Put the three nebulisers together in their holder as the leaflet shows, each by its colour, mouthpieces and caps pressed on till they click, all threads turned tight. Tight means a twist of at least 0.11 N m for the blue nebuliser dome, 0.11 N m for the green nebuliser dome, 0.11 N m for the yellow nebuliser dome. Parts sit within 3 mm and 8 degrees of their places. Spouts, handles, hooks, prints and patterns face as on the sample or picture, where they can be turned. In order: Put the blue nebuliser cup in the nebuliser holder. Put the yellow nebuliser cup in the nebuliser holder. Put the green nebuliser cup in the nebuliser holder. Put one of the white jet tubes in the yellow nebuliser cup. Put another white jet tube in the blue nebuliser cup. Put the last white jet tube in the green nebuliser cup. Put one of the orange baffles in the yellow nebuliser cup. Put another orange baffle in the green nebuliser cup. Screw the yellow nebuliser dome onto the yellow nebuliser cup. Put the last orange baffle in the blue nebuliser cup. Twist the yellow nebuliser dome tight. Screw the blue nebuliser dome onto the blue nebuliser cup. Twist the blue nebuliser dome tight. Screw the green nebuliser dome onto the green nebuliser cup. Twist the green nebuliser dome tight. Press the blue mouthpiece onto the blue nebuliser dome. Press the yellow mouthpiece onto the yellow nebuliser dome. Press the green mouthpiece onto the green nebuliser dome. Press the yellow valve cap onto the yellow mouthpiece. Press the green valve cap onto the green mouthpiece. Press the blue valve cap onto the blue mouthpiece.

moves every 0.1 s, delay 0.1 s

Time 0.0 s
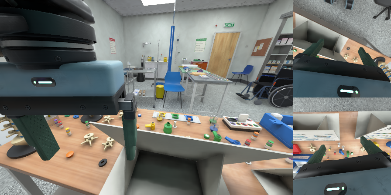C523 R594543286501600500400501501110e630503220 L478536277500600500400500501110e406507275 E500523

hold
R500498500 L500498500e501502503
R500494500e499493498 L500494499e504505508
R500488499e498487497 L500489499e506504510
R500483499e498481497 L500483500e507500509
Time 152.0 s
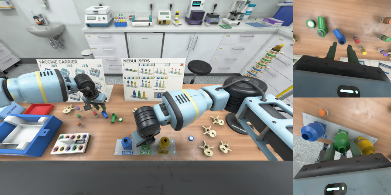C550 R500628287500600500586500551043e574561302 L428632334500600500401500512033e380546283 E500550

R500505500
R500504500
R500503500
hold
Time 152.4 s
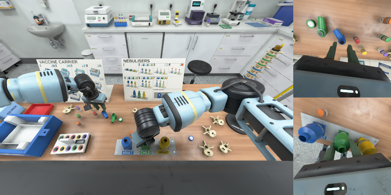C550 R500630287500600500586500551043e574561301 L428632334500600500401500512033e380546283 E500550

hold
R500501500500514500505
R500501500500529500500
R500501500499542500500
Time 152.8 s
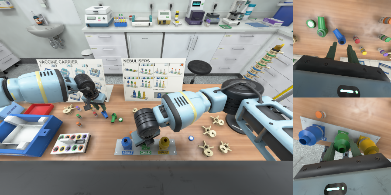C550 R500630287501600500595499532044e574563301 L428632334500600500401500512033e380546283 E500550

R500501501499550501500
R500501501499553501500e504513495
R499501501499555500500
R499501501499555500500
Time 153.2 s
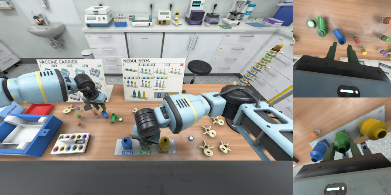C550 R500630287501600500591499458044e575569299 L428633334500600500401500512033e380546284 E500550

R499501501499555501500
R499501501499555501500
R499500501499555501500e502514494
R499500501500555501500
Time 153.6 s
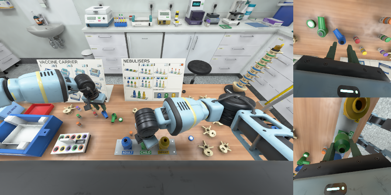C550 R500631287500600499531499405044e576576297 L428633334500600500401500512033e380546284 E500550

R499500502500554500500
R499500502499554500500
R499500502499555501500
R499500502500555501500e500516491
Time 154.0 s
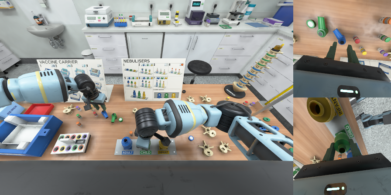C550 R500631287500600499453499412044e576584293 L428633334500600500401500512033e380546284 E500550

R500500502500554500500
R500500502500554500500
R500500501499555500500
R500500501499555500500
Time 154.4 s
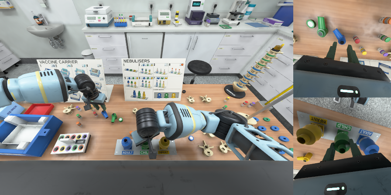C550 R500631287500600500401500484044e575591288 L428633334500600500401500512033e380546283 E500550

R500500501499554500500e496517488
R499500500499554500500
R499500500499554501500
R499500500499554501500
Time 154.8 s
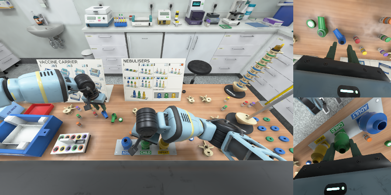C550 R501631287501600500420501560043e572600282 L428633334500600500401500512033e380546283 E500550

R498500501499550501511e494517484
R498500501500531501500
hold
R500501500501502501500
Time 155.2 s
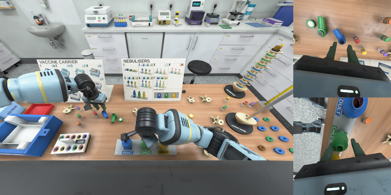C550 R500631288501600500448501586054e570604278 L428633334500600500401500512033e380546284 E500550

R500500500500498501500
R499500499500485501500e508484515
R499500499501471500500e513466530
R500500499501458500500e513450538
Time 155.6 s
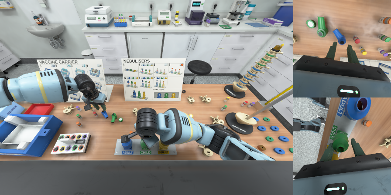C550 R500631287500600501426500567054e573597284 L428633334500600500401500512033e380546283 E500550

R500500499501450500500e509453532
R501500499501447500500
R501500499500446500500
R500500500500445500500e501480510
